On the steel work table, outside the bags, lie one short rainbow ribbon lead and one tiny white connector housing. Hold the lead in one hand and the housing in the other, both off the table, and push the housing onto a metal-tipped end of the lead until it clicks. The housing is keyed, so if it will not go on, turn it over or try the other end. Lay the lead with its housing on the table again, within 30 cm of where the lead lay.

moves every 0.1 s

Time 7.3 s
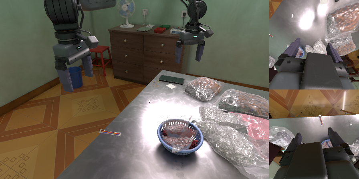C531 R452565370502600500536499593094e385464360 L557574434499600498597501524094e547473502

hold
B500496500
B500486500
B500473500
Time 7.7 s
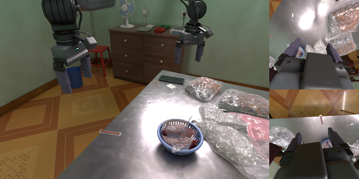C531 R450566367502600500536499593094e384464357 L556574431499600498597501524094e546473500

B500460501
B500450501
B500443501
B500440500
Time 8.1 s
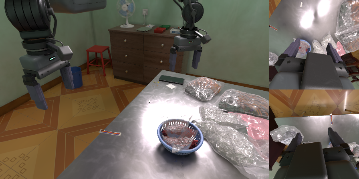C531 R440565346502600500536499593094e375464339 L546574410499600498597501525094e537473481

B500440501
B500443501
B500450501
B500459500
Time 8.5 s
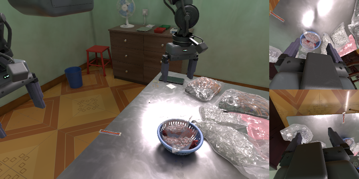C531 R430565323502600500535499593094e364464316 L535574388499600498597501525094e526473459

B500471500
B500484500
hold
hold
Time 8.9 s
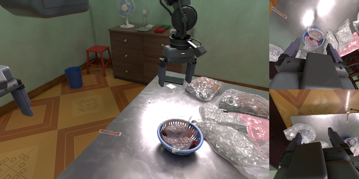C531 R427565318502600500536499593094e361464308 L532574383499600498597501525094e522473451

hold
hold
hold
hold
hold
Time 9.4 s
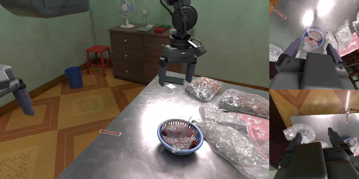C531 R427565319502600500535499593094e361464308 L533574383499600498597501525094e522473451

R501501502500503500460 L499501501498499502460
R503502504501507500460 L497501502495498505460
R506504508502513500460 L495502505491497509460
R509505511503519499500 L494503506487496513500
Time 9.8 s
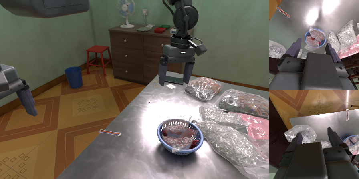C531 R429566320502600501546498589083e361467307 L531574384492599490596511527079e526475458

R511506514504524499460 L492503508484495517461
R511507515504527500467 L490503509482494519500
R512508515503528500500 L490503509482493519500
R512508516503528500500 L491503508483491520500
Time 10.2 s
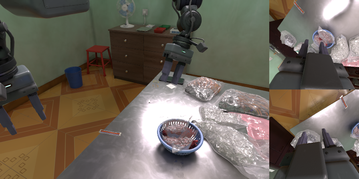C531 R434569327505600506577493564054e363478305 L527576387469588464586542528040e533486481

R512509516504527501500 L492503507484489520500
R512510516505527502500 L492503508485488520500
R513511516504528502500e514537499 L493503508486487521500
R513511517504528503500e516527498 L494502508487486521500
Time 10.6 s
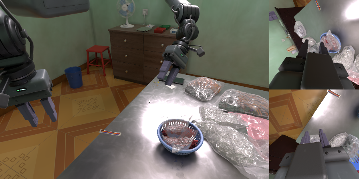C531 R439574334506599510596492526036e368495304 L524577391454564439563572529040e532501500

R513512517504528503500e517521498 L495503508488485521500
R513513517504528504500e518519498 L495503508488485521500
R513514517503528504500e522518499 L495504508489485521500
R514515518503528505500e523517499 L497504508491484521500
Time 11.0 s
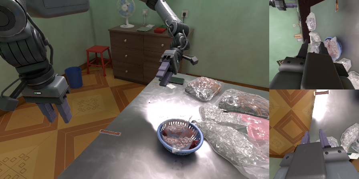C531 R445579342505599513598497482036e376504303 L521578394454536419529592525040e525516515

R514516518503527505500e523517500 L498505508492483521500
R514517518502527505500e524515500 L498505508493483521500
R513518519502527505500e525509499 L497506508493483521500
R515519518501527505500e530507500 L499506508493483521500
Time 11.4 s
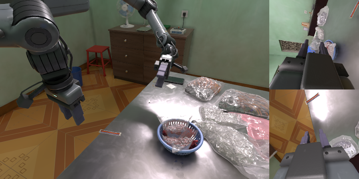C531 R451587350503599515583506444036e388510303 L520580398469514406492598517040e514529525

R515520519501527506500e532507501 L499506508493483521500
R515522519500527506500e533507502 L500507509494483521500
R515524519499527505500e535505503 L500508509495482521500
R516525520498527505500e537505505 L500509509495482521500
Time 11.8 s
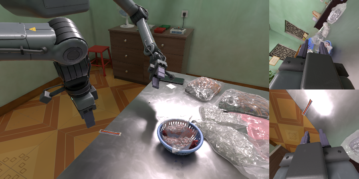C531 R458597359501599514552512415036e403513304 L520584402494498400459591501040e501539532

R516526520497527504500e538508509 L500510509496482521500
R517528520496527504500e536512511 L501510510496482521500
R517529520496527503500e533519517 L501510511496481521500
R517530520495526502500e529524521 L500511511496481520500
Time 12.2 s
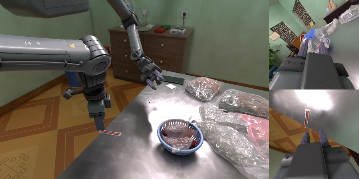C531 R465610368499600508513508401036e419519310 L521588406523494403434573480040e488547535

R515529519495524501500e525524522 L500512510496481520500
R513525516495521500500 L500513511497481520500
R509518511496515500500 L500513511498480519500
R506511507497509500500 L500515511498480519500
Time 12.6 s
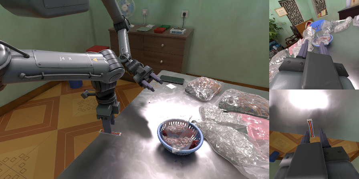C531 R471621375500600501481501402036e428528319 L521594412552501414425549456040e473554535

R503505502 L500515511497480519500e471512492
R500501500500501500500 L500515512497480518500e472511490
L499515512498480518500e470512488
L498516513498479518500e469512486
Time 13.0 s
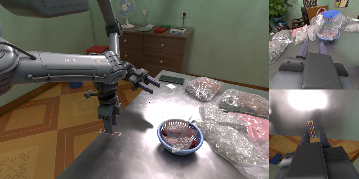C531 R472622376500600500478500403036e429529320 L521601417573516433432525431040e460559531

L498516513498478518500
L498517513499478517500
L497518514500478516500
L497518515500477515500
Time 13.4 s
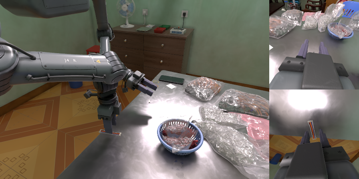C531 R472622376500600500478500403036e429529320 L520608423584536460454508411040e446564522

L496518514500476514500
L495518513500476514500
L496516513500479514500
L496514512500482512500
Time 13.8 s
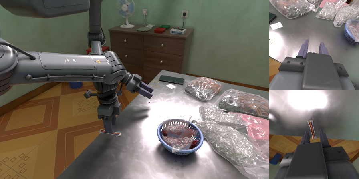C531 R471622375500600500478500403036e429529320 L517616429583554489487501401040e435566506

L497510509500487508500
L498506504500492505500
L500503502500496502500
hold
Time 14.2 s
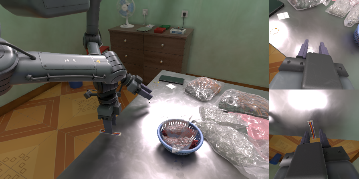C531 R472622375500600500478500403036e429529320 L516619432579561500501500400040e432567498

hold
hold
hold
R500502500 L500501500
R500504501 L500503501
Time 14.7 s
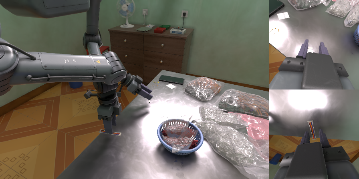C531 R472622376500600500478500403036e429529320 L517620432579561500501500400040e432567498

R500505502 L501505502
R501505501 L501505502
R501505501 L501505502500499501500
R500505501 L501505502
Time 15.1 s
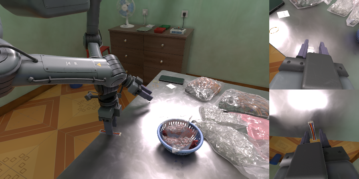C531 R472625376500600500478500403036e429530321 L517622433579562501502500400040e433567498

R500505501 L501505501500500500500e504501501
R500505502 L501505502e505501502
R500505502 L501505502
R500506501 L500505501
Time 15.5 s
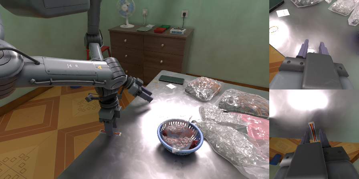C531 R472627377500600500478500402036e429531322 L517624434579562501501500400040e434567499

R500506500 L500505501
R500505501 L501505502
R500505502500500499500 L501506502501499500500
R500505501 L501506502
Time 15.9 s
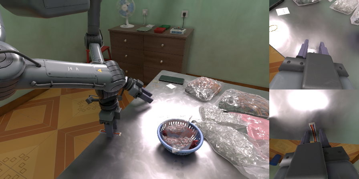C531 R472630377500600500478500402036e429532323 L518627434579562502502501400040e434567499

R500505500 L500504500
R500504500 L500504501
R500503501 L500504501
R500503500 L500503500
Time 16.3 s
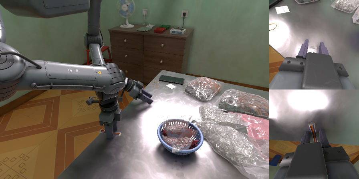C531 R472631377501600500478500403036e429533323 L518628435579562502502501400040e434567499

R500504500 L500503499
R500504500 L500504499
R500500500 L500500500
hold
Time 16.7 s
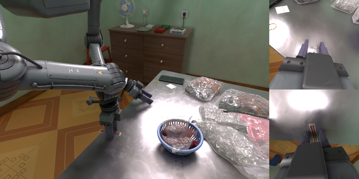C531 R472631377500600500478500403036e429533324 L518628435579562502502500400040e434567499

hold
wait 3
R499500500 L500501499
R499501500500500501464 L499501499499500500460
R499501500
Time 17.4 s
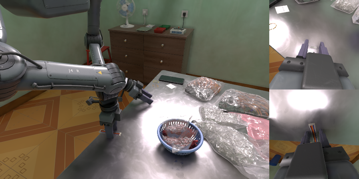C531 R472631378500600500478500403036e429533324 L518629435579561502502500400040e434567499

L499501499
hold
hold
hold
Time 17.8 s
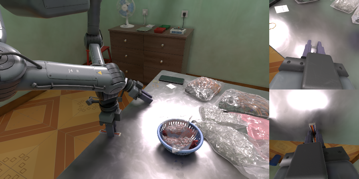C531 R471631377500600500478500403015e429533324 L517629434579561502502500400022e434567498

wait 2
R500500500
R500498500 L500497501
R500494500 L500493501
R501487501501500500500 L501486499498500500500
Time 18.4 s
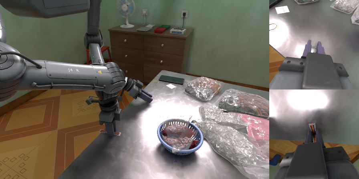C531 R471630378500600500478500402015e429533323 L517627435579562502502500400022e434567499

R502481501504501500500 L502480498495501498500
R502478502509502500500 L503475496490502496500
R502476503514503500500 L503473494484503495500
R504475505519504500500 L504472491479504495500
